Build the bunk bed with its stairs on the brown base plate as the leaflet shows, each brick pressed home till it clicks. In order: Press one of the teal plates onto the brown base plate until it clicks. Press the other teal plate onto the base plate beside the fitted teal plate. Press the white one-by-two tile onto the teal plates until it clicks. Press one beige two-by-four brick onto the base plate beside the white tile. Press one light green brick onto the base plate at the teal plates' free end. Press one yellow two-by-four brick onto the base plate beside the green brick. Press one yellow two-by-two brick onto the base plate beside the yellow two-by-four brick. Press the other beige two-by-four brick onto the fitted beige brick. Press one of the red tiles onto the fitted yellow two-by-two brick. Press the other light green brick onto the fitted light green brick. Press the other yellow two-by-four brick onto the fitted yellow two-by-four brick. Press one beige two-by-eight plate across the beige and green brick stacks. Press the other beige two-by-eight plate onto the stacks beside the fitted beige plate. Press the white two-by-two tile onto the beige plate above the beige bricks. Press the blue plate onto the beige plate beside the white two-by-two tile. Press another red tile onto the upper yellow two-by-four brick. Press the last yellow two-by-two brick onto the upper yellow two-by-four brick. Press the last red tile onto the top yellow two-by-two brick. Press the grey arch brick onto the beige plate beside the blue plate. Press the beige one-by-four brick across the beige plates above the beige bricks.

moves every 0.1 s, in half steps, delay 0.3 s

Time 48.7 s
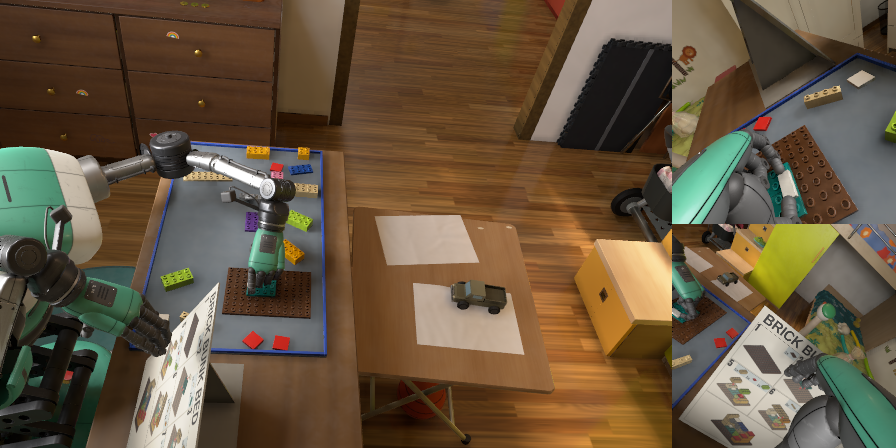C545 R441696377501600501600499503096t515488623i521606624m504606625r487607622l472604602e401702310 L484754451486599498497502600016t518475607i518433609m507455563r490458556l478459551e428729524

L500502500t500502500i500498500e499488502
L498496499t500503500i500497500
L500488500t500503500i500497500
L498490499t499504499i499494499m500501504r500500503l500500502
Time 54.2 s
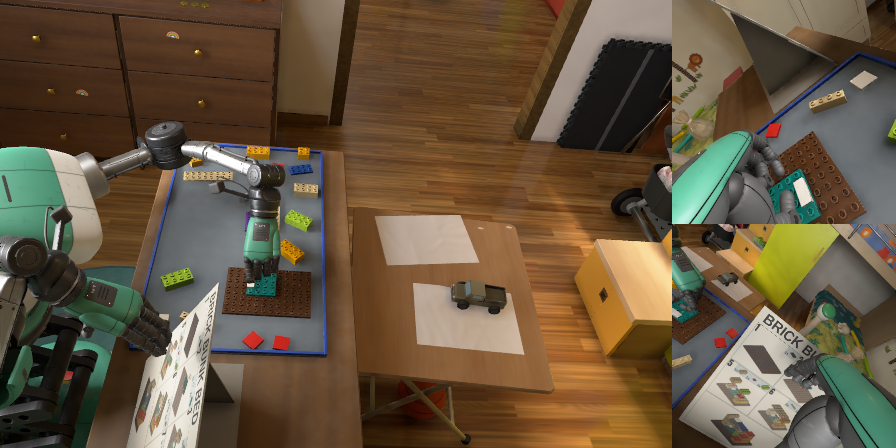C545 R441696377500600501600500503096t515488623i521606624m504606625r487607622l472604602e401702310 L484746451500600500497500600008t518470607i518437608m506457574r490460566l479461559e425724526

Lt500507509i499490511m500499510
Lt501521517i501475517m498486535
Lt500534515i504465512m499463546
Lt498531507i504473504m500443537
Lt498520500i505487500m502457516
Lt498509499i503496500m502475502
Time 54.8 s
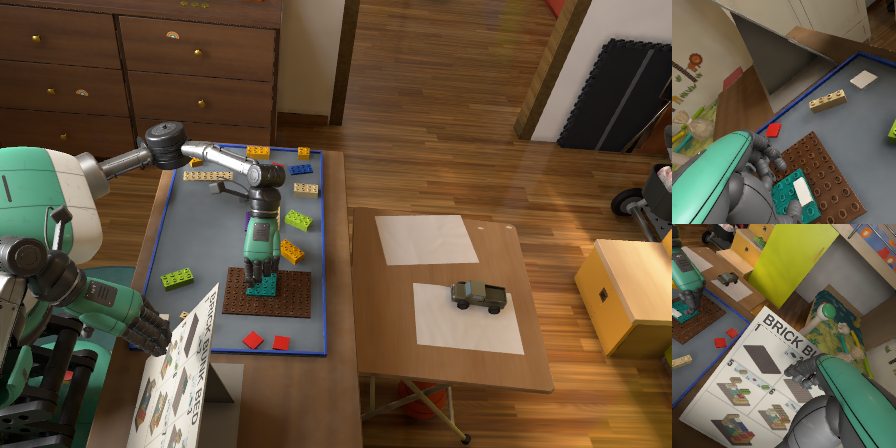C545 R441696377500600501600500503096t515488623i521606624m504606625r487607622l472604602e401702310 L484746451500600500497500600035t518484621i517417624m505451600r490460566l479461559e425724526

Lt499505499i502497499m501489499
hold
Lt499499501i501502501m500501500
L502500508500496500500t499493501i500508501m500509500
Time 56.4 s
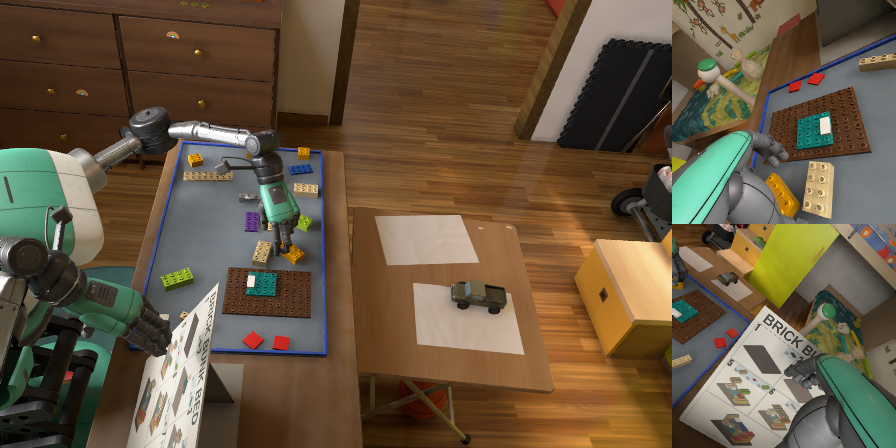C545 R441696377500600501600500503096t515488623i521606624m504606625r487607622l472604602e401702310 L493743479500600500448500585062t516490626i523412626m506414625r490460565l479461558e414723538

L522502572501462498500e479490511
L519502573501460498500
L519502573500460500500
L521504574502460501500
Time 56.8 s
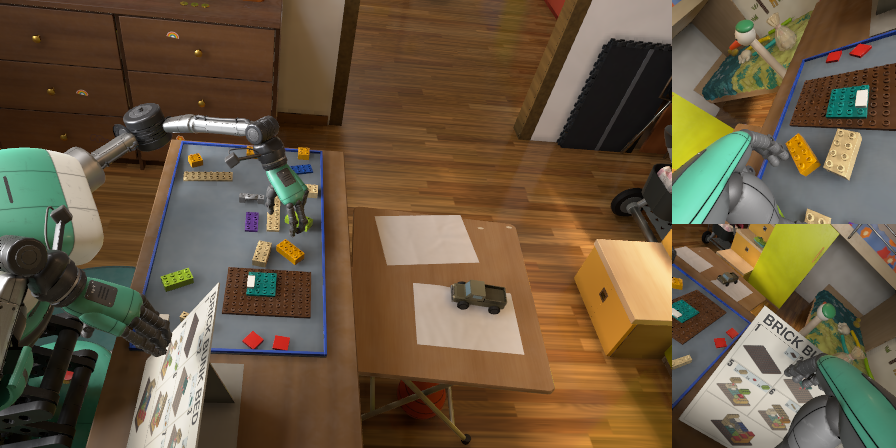C545 R441696377500600501600500503096t515488623i521606624m504606625r487607622l472604602e401702310 L498743494499600500426500568073t515497624i523409626m506409625r490460566l478461560e409723542

L522504572502462501500
L521504574501462498500
L519504573501460498500
L519506573503460499500
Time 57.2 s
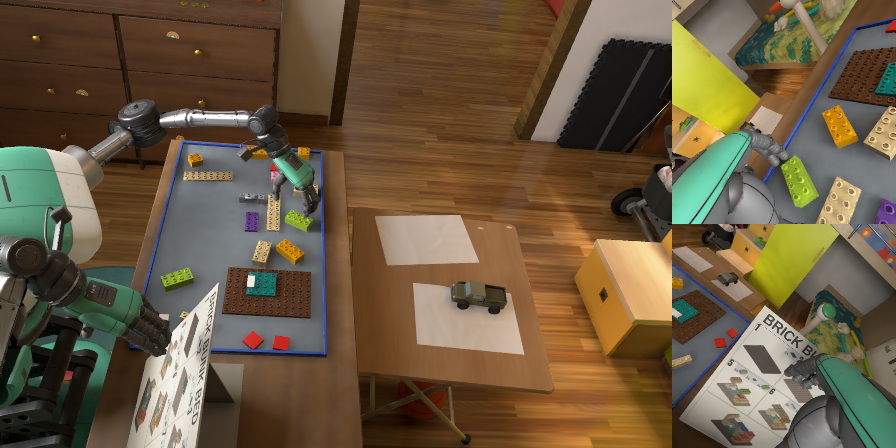C545 R441696377500600501600500503096t515488623i521606624m504606625r487607622l472604602e400702310 L504743509499600500410499544075t515498624i523409626m506409625r490460566l478461560e406722544

L520508571502462501500e505486496
L518510563500466500500e505490496
L514510551501472498500e504496498
L509512531503482499500
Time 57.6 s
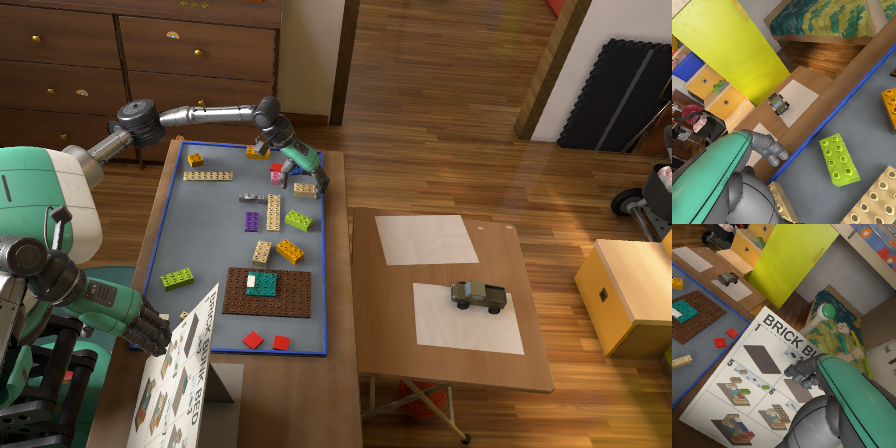C545 R441696377500600501600499503096t515488623i521606624m504606625r487607622l472604602e400702310 L508744524499600500401499517075t515498624i523409626m506408625r490460566l478461560e406723544

L504516516
L501514505500498500500
L500510500
L498504499
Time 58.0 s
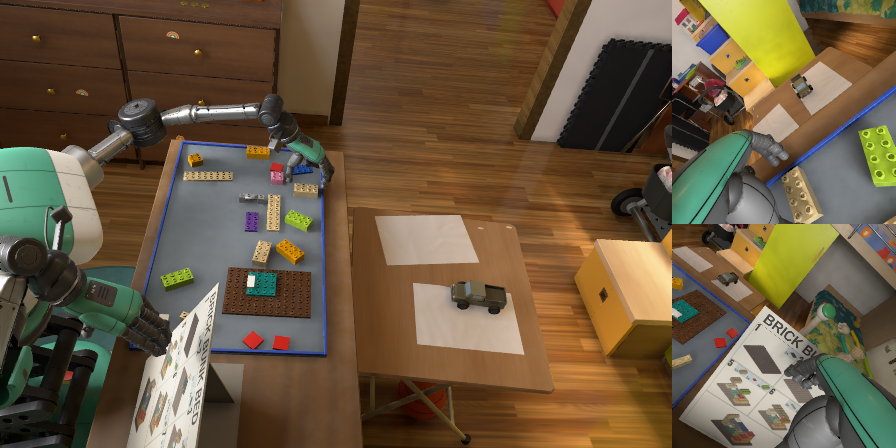C545 R441696377500600501600500503096t515488623i521606624m504606625r487607622l472604602e401702310 L512746533499600500400499500075t515498624i523409626m506408625r490460566l478461560e406722543

hold
L498502499
hold
hold
L497508501
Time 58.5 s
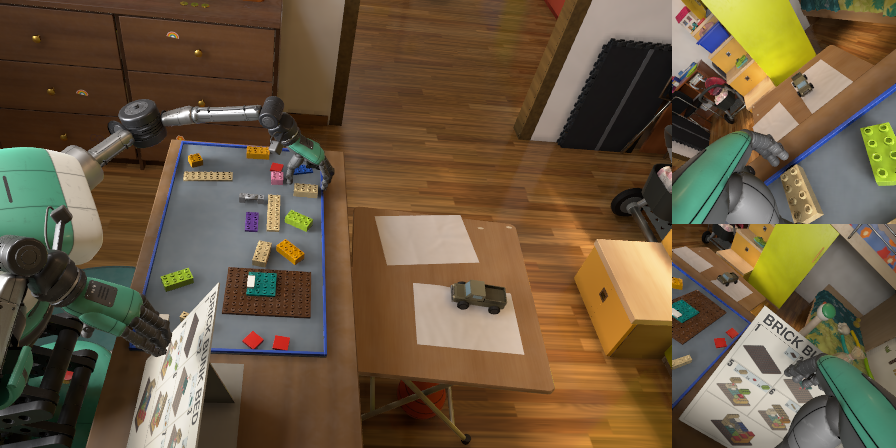C545 R441696377500600501600500503096t515488623i521606624m504606625r487607622l472604602e401702310 L512747533499600500400499500075t515498624i523409626m506408625r490460566l478461560e406722544

L495516501501500498500
L495520501
L495522501
L497518501500502500500
L498514499
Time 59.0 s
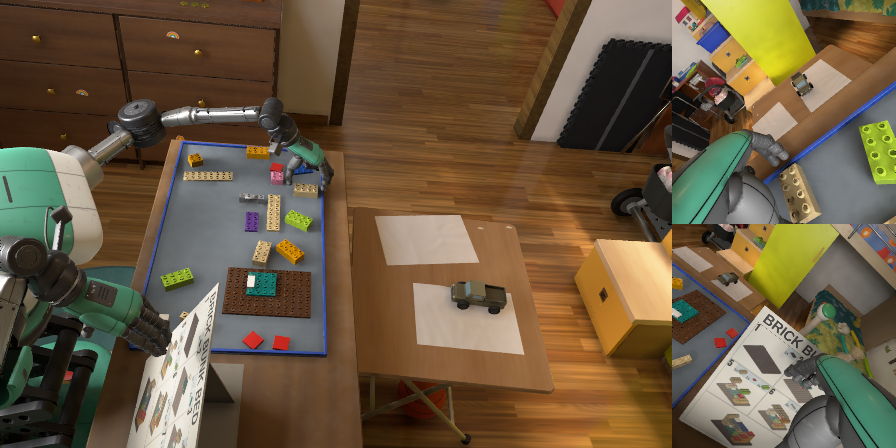C545 R441696377500600501600500503096t515488623i521606624m504606625r487607622l472604602e401702310 L511749533500600500400500500075t515498624i523409626m506408625r490460566l478461560e405723544

L500508500
hold
hold
Lt500499500i500499499m500501500
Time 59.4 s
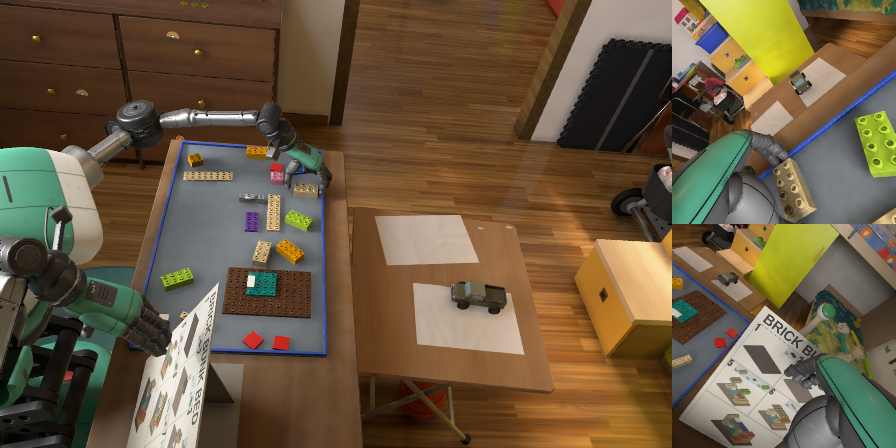C545 R441696377500600501600500503096t515488623i521606624m504606625r487607622l472604602e401702310 L511752534500600500400500500075t515498624i523409626m506409625r490460566l478461560e404724545

Lt500495500i500503499m500505500
Li500504500
Lt500495500i500506500m500505500
Lt500495500i500506500m500505500
Lm500505500
Lt500496500i500506500m500505500
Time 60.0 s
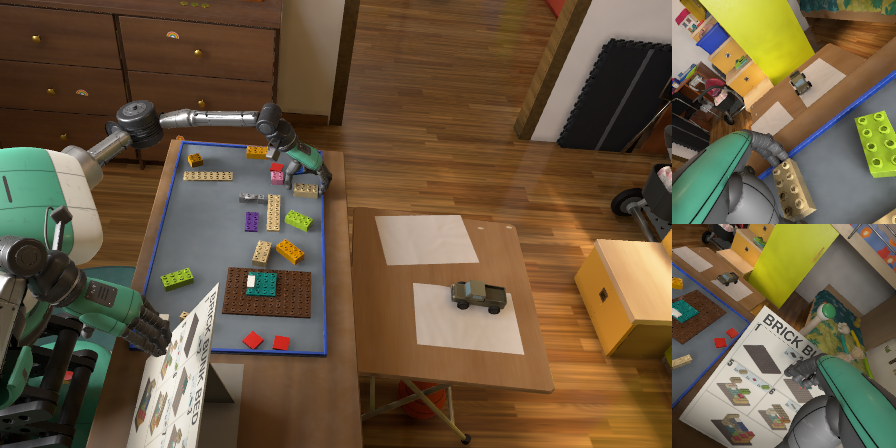C545 R441696376500600501600500503096t515488623i521606624m504606625r487607622l472604602e401702310 L511752534500600500400500500068t515495624i523411625m506411625r490460566l478461560e404724545

Li500502500m500501500
Lt501490500i500504500m500503500r500500498l500500498
Lt501483499i500507500m500506499r500500497l501500497
Lt501483499r500500497
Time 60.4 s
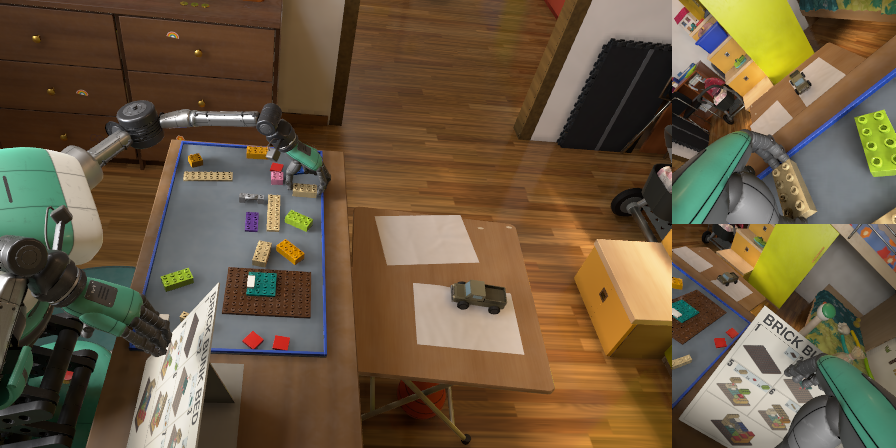C545 R441696377500600501600500503096t515488623i521606624m504606625r487607622l472604602e401702310 L511752534500600500400500500061t515492624i524416625m506416625r490460566l478461560e404724545

L498498499t501483499i499509500m500508499r500500497l501499497
L498494499r500500497
L500486500t501484498i499510499r500500497l500500498
L500480500r500500497l500500498
L500482500
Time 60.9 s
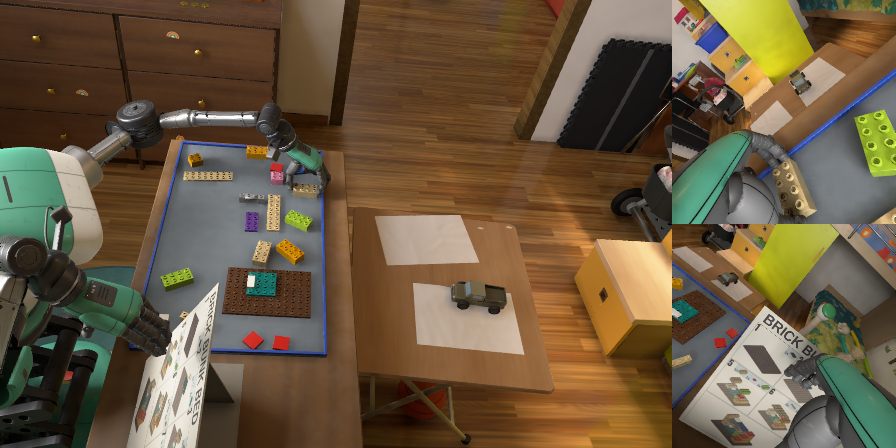C545 R441696377500600501600500503096t515488623i521606624m504606625r487607622l472604602e401702310 L511752534500600500400500500059t515490625i524416625m506416625r490460563l479461556e404724545

Li499508500r500499497l500499498
hold
hold
L496490491500504500500i500509499r500499499l500499499
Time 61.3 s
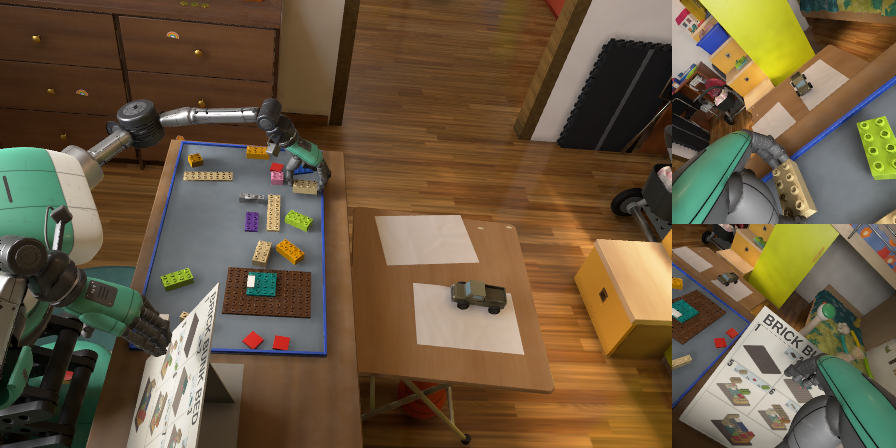C545 R441696377500600501600500503096t515488623i521606624m504606625r487607622l472604602e401702310 L511749534500600500400500500059t515491624i524417625m506417625r490460559l479460554e405723544

L492478479500510500500
L485472460500522500500
L479478443500532500500r499499499l500499499
L475484431500538500500e492492502
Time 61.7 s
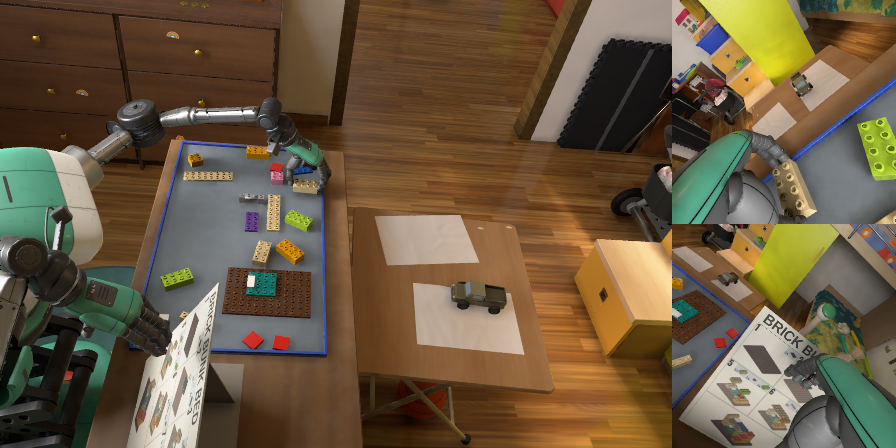C545 R441696377500600501600500503096t515488623i521606624m504606625r487607622l472604602e401702310 L511748533500600500400500501059t515490624i523417626m506417625r490459557l478459552e405723544

L472488427500538500500e495492501
L472490427497540501500e497496501
L472496427499540502500e504496498
L475498426499540502500
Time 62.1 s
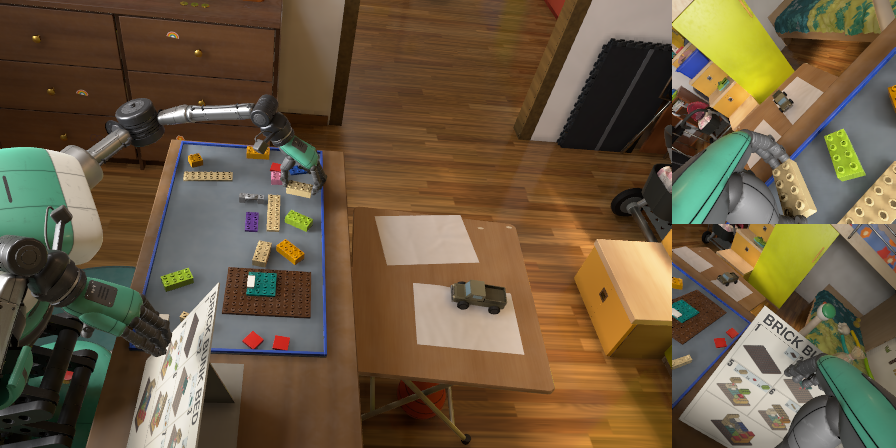C545 R441696377500600501600500503096t515488623i521606624m504606625r487607622l472604602e401702310 L507743524500600501402500518059t515490624i524417625m507417625r490458556l478458551e404722545

L473492425498540499500
L470498426497540501500
L471500424499540502500
L473502425499540502500
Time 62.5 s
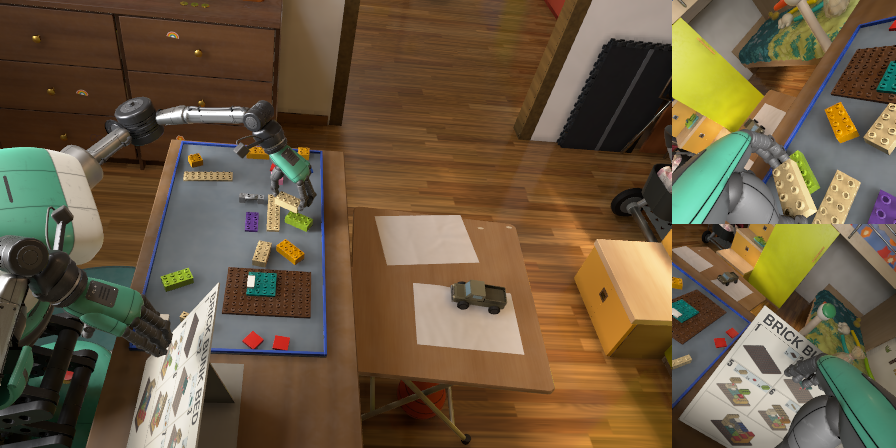C545 R441696377500600501600500503096t515488623i521606624m504606625r487607622l472604602e401702310 L501741509500600501411500545059t515490624i524417625m507417625r490458556l478458551e404722545

L473500425500540500500
L472500427500540500500
L473502425499540502500e524492484
L473502425499540502500
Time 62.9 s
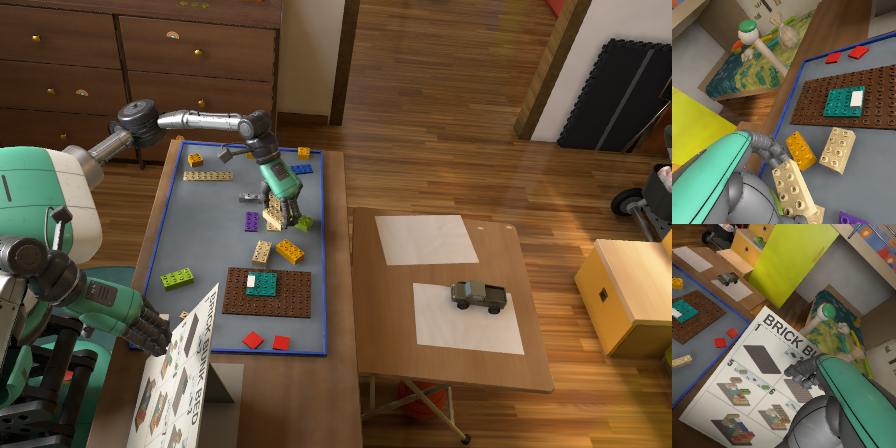C545 R441696377500600501600500503096t515488623i521606624m504606625r487607622l472604602e400702310 L494741494500600500427500568059t515490624i524417625m507417625r490458556l478458551e406722543

L473502425499540502500
L473504425499540502500
L472506427497540501500
L472508427498538499500
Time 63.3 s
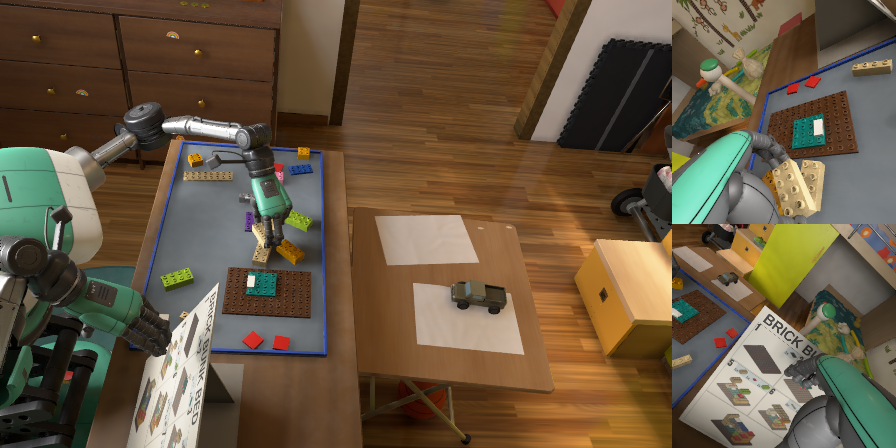C545 R441696377500600501600500503096t515488623i521606624m504606625r487607622l472604602e401702310 L487740477500600501453499588059t515490624i524417625m507417625r490458556l478458551e411722540

L474510428500538500500e532494470
L479512438500532500500
L483514452500526500500
L490520475499514502500
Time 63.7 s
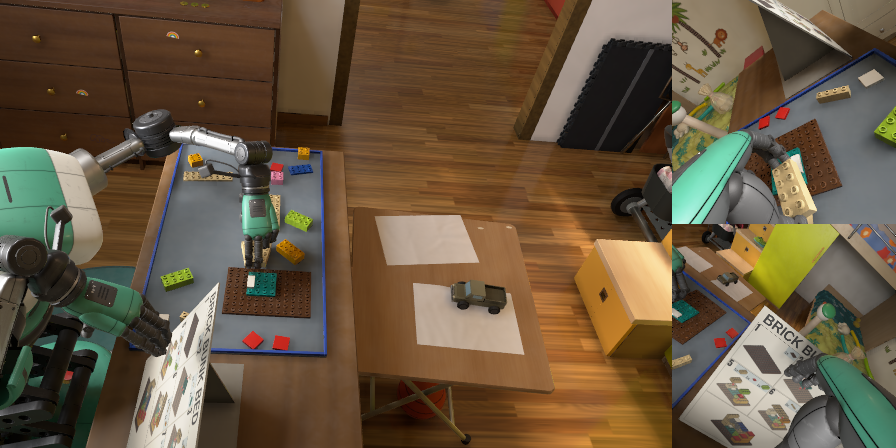C545 R441696377500600501600500503096t515488623i521606624m504606625r487607622l472604602e401702310 L481741462500600500480500598059t515490624i524417625m507417625r490458556l478458551e418723535

L495522492
L500516500
L500510500
L500506500
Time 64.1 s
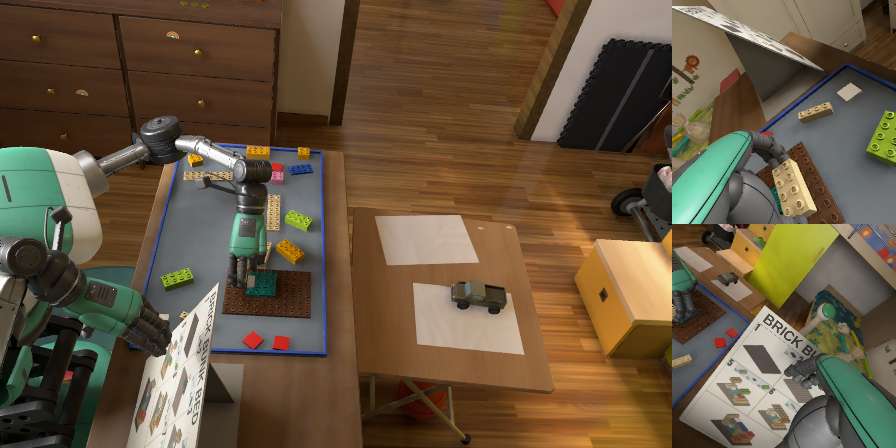C545 R441696376500600501600500503096t515488623i521606624m504606625r487607622l472604602e401702310 L477744451499600501498499600059t515490624i524417625m507417625r490458556l478458551e422723530

hold
hold
hold
hold
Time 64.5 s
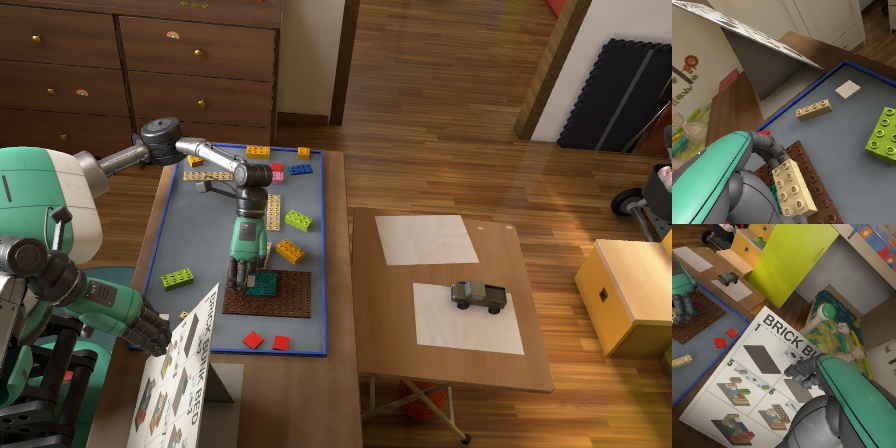C545 R441696376500600501600500503096t515488623i521606624m504606625r487607622l472604602e401702310 L477746451499600500498500600059t515490624i524417625m507417625r490458556l478458551e422724530

hold
L498500499
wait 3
L499514502499502497500
L499524502500502496500
L499524502
L500516500
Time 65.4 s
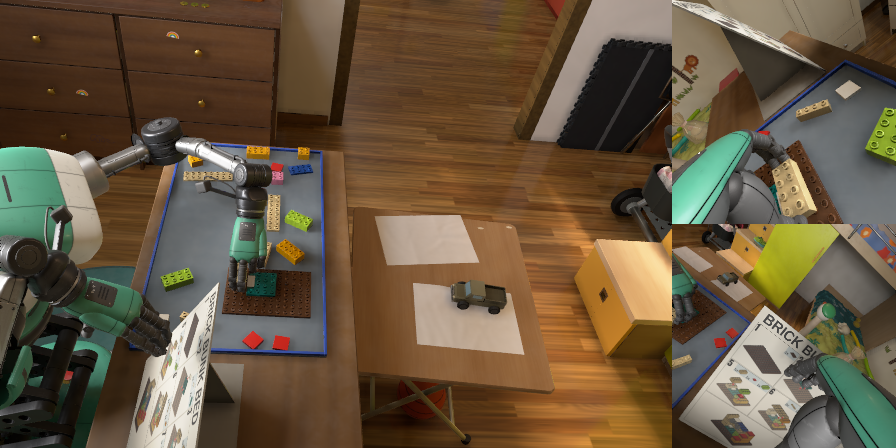C545 R441696377500600501600500503096t515488623i521606624m504606625r487607622l472604602e401702310 L477746451499600500498500600059t515490624i524417625m507417625r490458556l478458551e422724530

L501510498
L503508499
hold
L500506500
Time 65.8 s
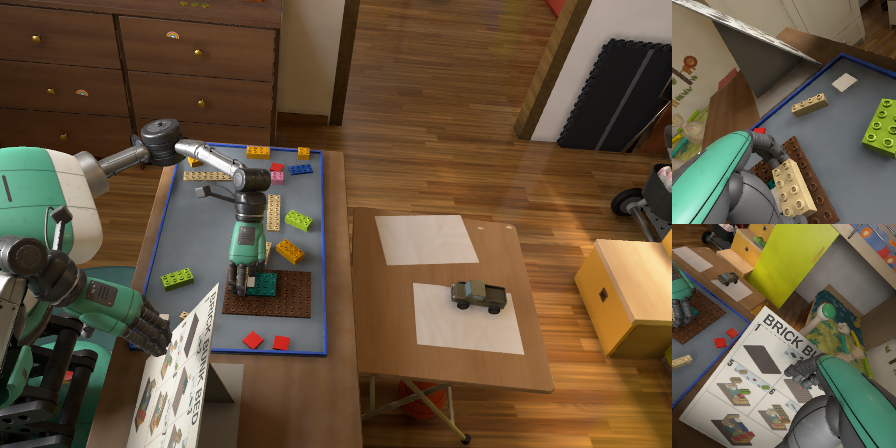C545 R441696377500600501600500503096t515488623i521606624m504606625r487607622l472604602e401702310 L477750452501600500499500600059t515490624i524417625m507417625r490458556l478458551e421726531

hold
hold
L499506502
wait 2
L500504500t501491500i499504500m500504499
L500502500t500501500i500501500m500501500
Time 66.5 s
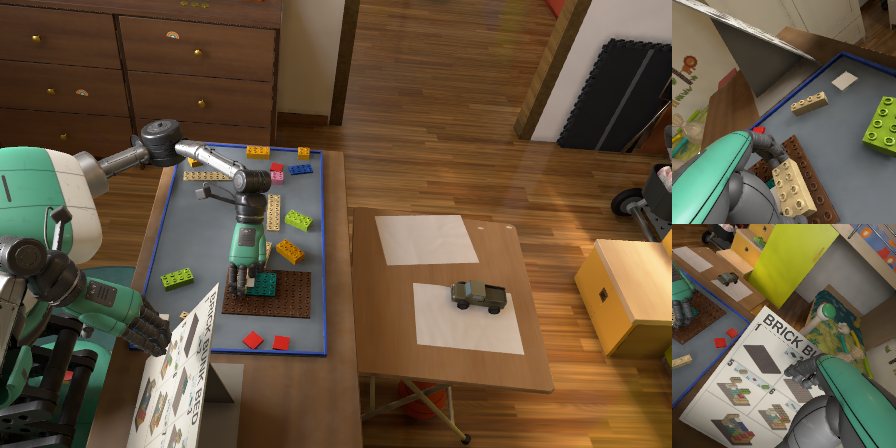C545 R441696377500600501600500503096t515488623i521606624m504606625r487607622l472604602e401702310 L477750451501600500499500600059t515490624i524417625m507417625r490458556l478458551e422726531

Li500499500m500499500
L499500502t500501500i500498500m500498500
L499482502t500501500i500498500m500498500
L498464503499500497500t500502500i500497500m500497500e502476497
L498468518504500490500t500504500i500496500m500496500r500500503l501502502e491476506
L500488538509500482500r500501504l500501502e475488522
L501498548510502476500t500502500r501503504l500501504e466490529
L501502548510502476500r500501505l500501503e467494527
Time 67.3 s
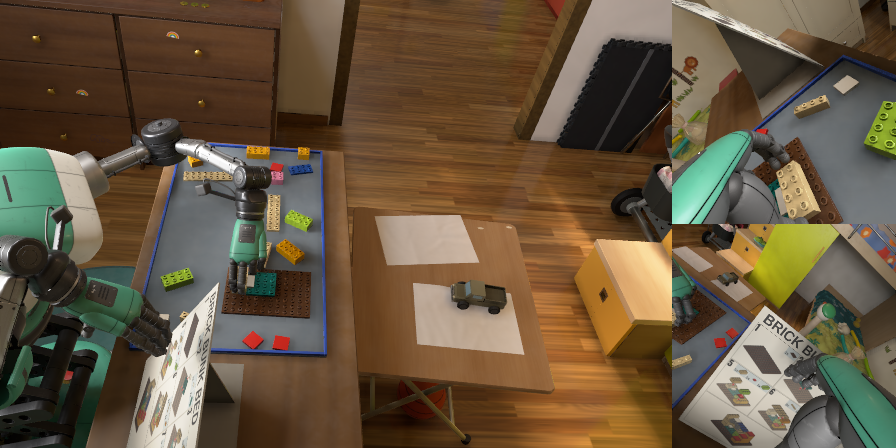C545 R441696377500600501600500503096t515488623i521606624m504606625r487607622l472604602e401702310 L477747452501600500499500600064t515493624i524414625m507414625r490458556l478458551e422725531

L500512531507500485500r500500504l501503504
L500522512r500500504l501502503
L499530502r500500502l501500504
L496534502r500500502l501500502
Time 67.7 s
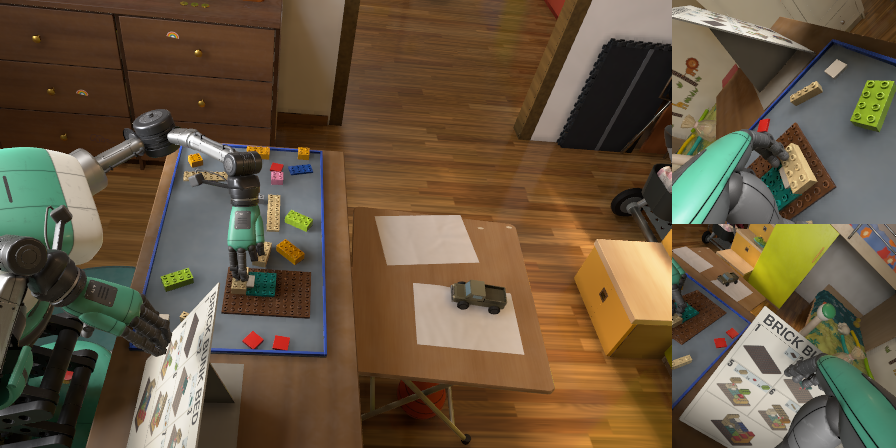C545 R441696377500600501600500503096t515488623i521606624m504606625r487607622l472604602e401702310 L478745459515599505499495600071t515496624i524411625m507411625r490460560l478459554e416723536

L498542503
L500546504i501499501
L500542504
L502538504
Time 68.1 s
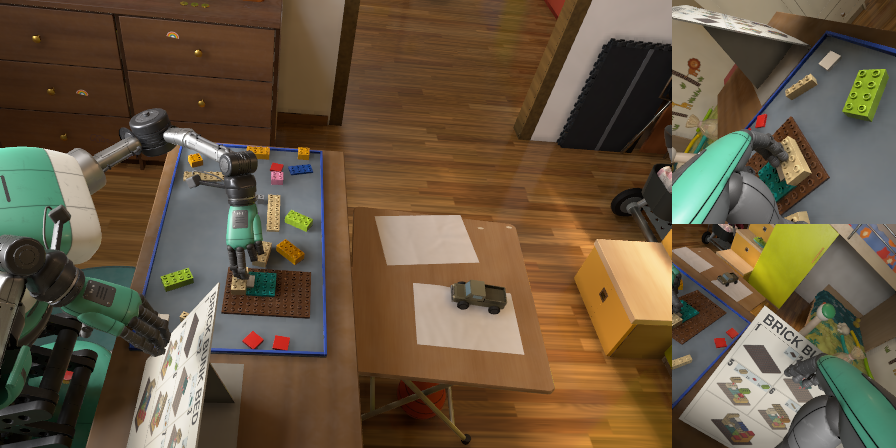C545 R440696376501600501600499503096t515488623i521606624m504606625r487607622l472604602e401702310 L478747462520598505499495600071t515496624i523411625m507411625r490460565l479461559e414725538

L504518500
L507496497
L506484494i504500501
L502476497i503500501
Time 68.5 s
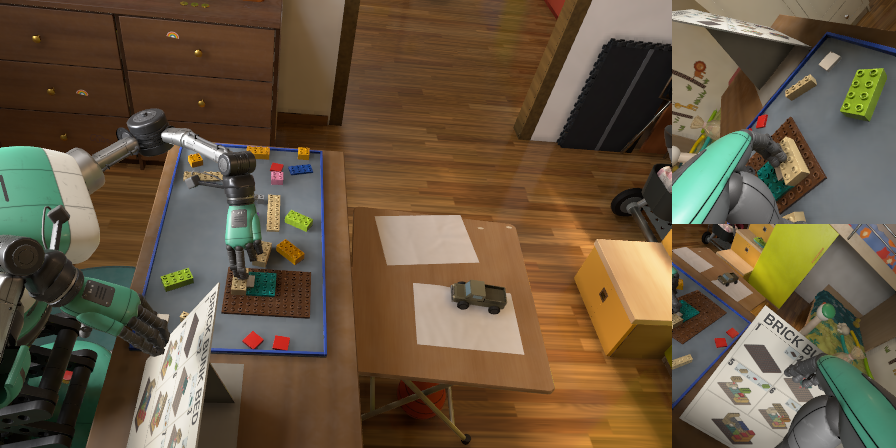C545 R440696377501600501600499503096t515488623i521606624m504606625r487607622l472604602e401702310 L478748462520598502498498600071t515496624i521410625m507411625r490460566l479461559e413726540

Li501500500
Li499501500
L500502500
hold
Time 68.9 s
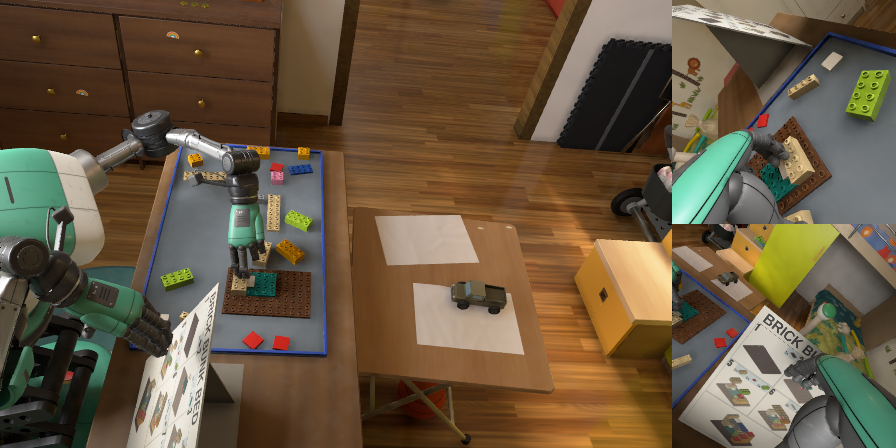C545 R441696376500600501600500503096t515488623i521606624m504606625r487607622l472604602e401702310 L479745462519598506499494600071t515496624i525410626m507411625r490460566l479461559e415724537

L498500499501502498500t500502500i499498499m500498500
L492498498500506500500
L486494496499512502500i500498500
L476494493500522504500e501492498
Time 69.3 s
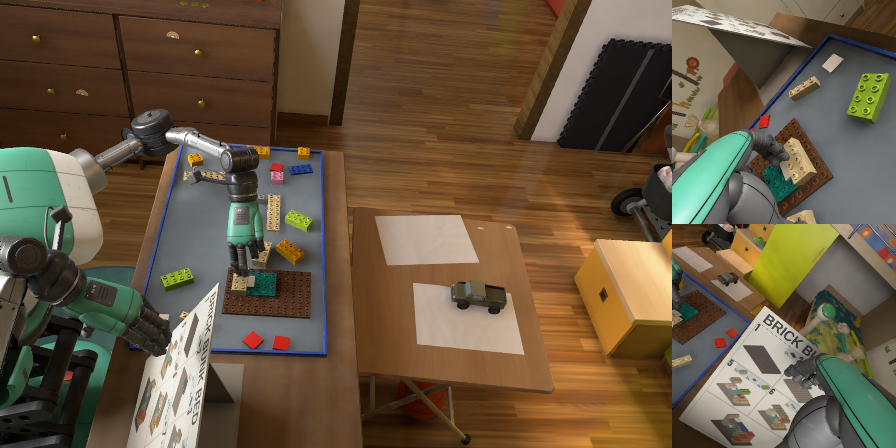C545 R441696377500600501600499503096t515488623i521606624m504606625r487607622l472604602e401702310 L479744462519598507499493600071t515496624i524411626m507411625r490460566l479461559e415724537

L467494489499530506500
L459496487498534508500
L457498486498536508500
L457500486500538507500
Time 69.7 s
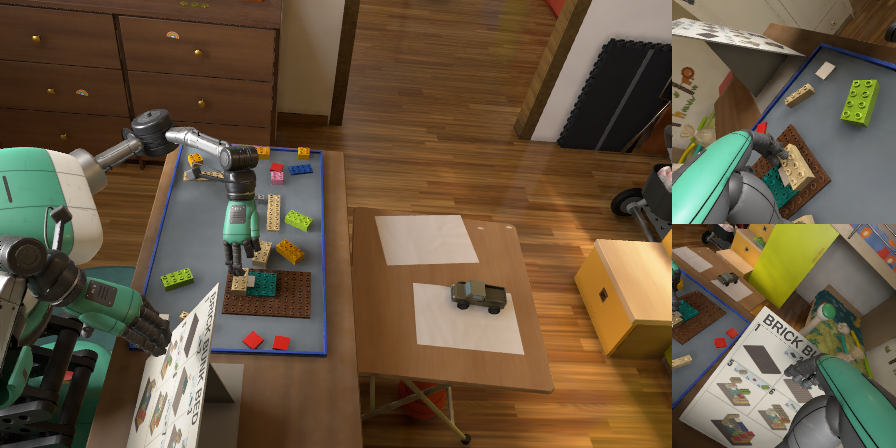C545 R441696377500600501600500503096t515488623i521606624m504606625r487607622l472604602e401702310 L476742461519598505508493599074t515498624i524408625m507409625r490460566l479461559e416723537

L458500484500538507500
L458502484499538509500
L458502484499538509500e516496486
L457502486502538508500e517494484
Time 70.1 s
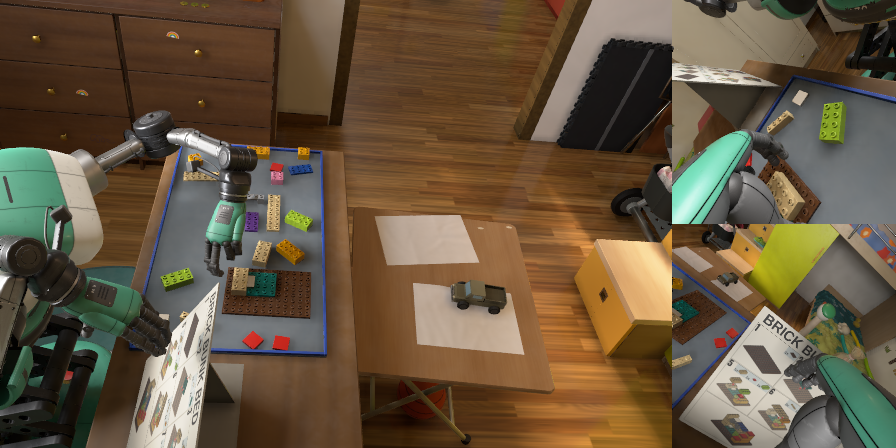C545 R441696377500600501600499503096t515488623i521606624m504606625r487607622l472604602e401702310 L468741459515599501530495595074t515498624i524408626m507409625r490460566l479461559e417724535

L457504486502538508500e518496483
L457506483502538508500e519498481
L458508484503536507500
L458510484503536507500
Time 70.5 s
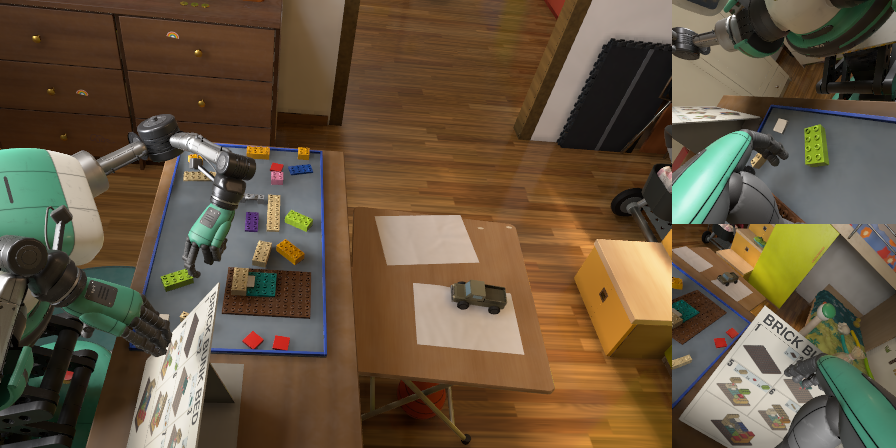C545 R441696377500600501600500503096t515488623i521606624m504606625r487607622l472604602e401702310 L458741456509600498558497582074t515498624i524408626m507409625r490460566l479461559e420724533

L460510485503536507500
L466512486503530507500
L474514489502522504500
L484516495501512503500
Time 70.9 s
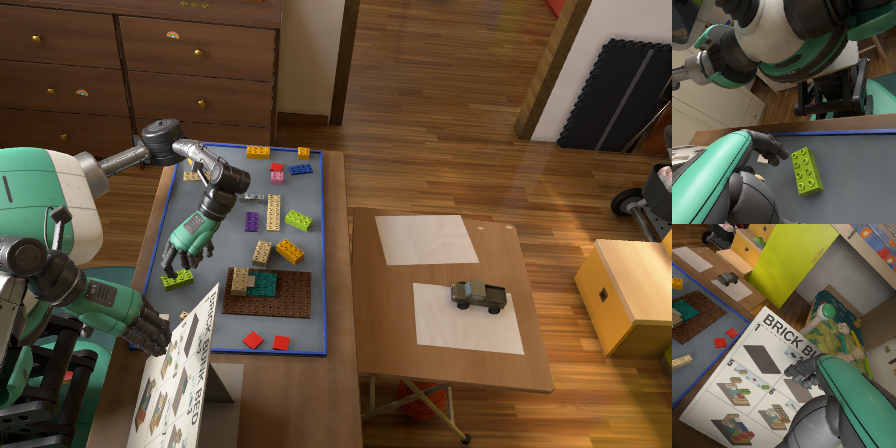C545 R441696377500600501600500503096t515488623i521606624m504606625r487607622l472604602e401702310 L449742453504600498577498563074t515498624i524408626m507409625r490460566l479461559e423725529

L492518498502506501500
L497514501
L498510499
hold
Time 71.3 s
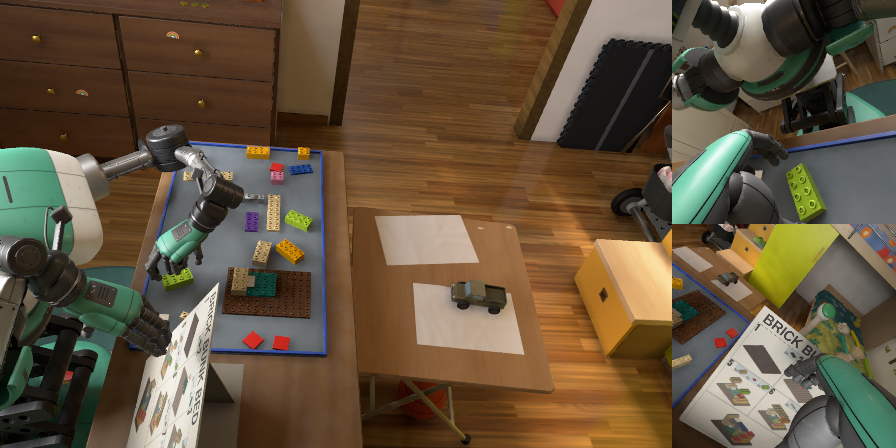C545 R441696376500600501600500503096t515488623i521606624m504606625r487607622l472604602e401702310 L443745451501600500587500549074t515498624i524408626m507409625r490460566l479461559e426726526

hold
hold
L498514499499500502500
L497526498e498504503
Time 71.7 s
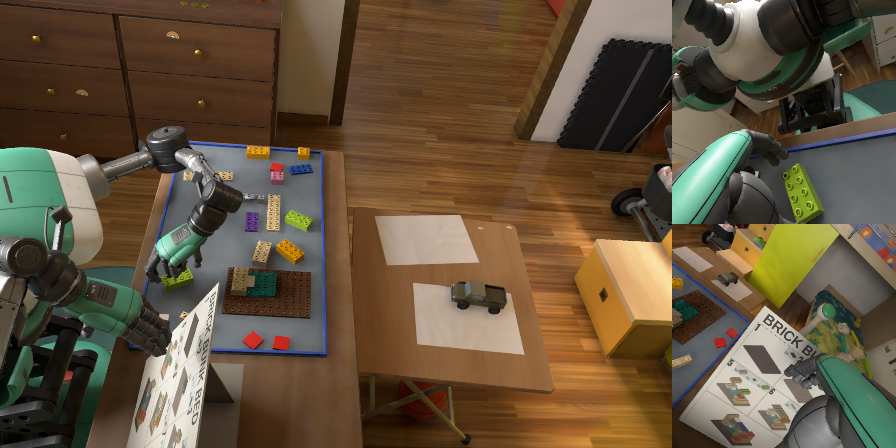C545 R441696377500600501600500503096t515488623i521606624m504606625r487607622l472604602e401702310 L443747451500600500587499549074t515498624i524408626m507409625r490460566l479461559e426727526

L498532499e493504507
L498530499
L497522501
L497516501
L500508500
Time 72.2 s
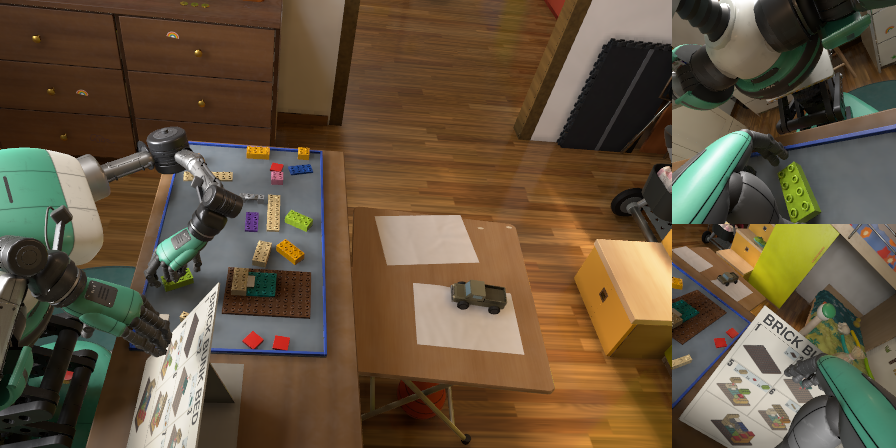C545 R441696377500600501600500503096t515488623i521606624m504606625r487607622l472604602e401702310 L443751450500600500587500549074t515498624i524408626m507409625r490460566l479461559e425728527

hold
L500502500
Lt500494500i500504500m500505500
hold
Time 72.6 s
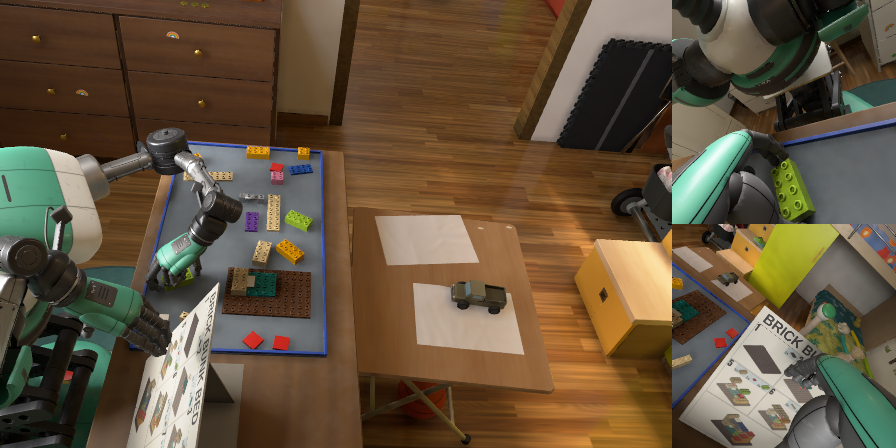C545 R441696377500600501600500503096t515488623i521606624m504606625r487607622l472604602e400702310 L442754450500600500587500549074t515498624i524408626m507409625r490460566l479461559e425729527

Li500504500m500505500
Lt500495500i500504500m500505500
Lt500495500i500504500m500505500
Lt499500500i500504500m500501500
Lt500501500i500504500
